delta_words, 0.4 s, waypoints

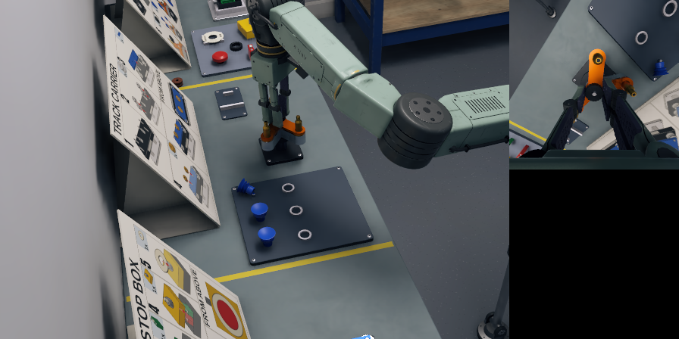R -21 830 1126, 0 100 0, -60 0 -80, 28. Camera 923, -5 66 75, 100 8 0

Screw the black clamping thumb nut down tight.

R right 0 cw 1 open 15
